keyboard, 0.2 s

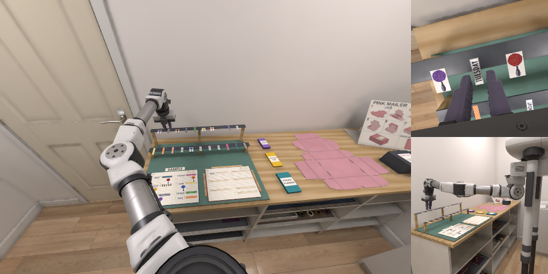R -223 471 669, -1 98 21, 100 -1 9, 19. Base. Camera 1483, 0 63 78, 100 0 0

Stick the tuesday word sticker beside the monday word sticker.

> f1 w1
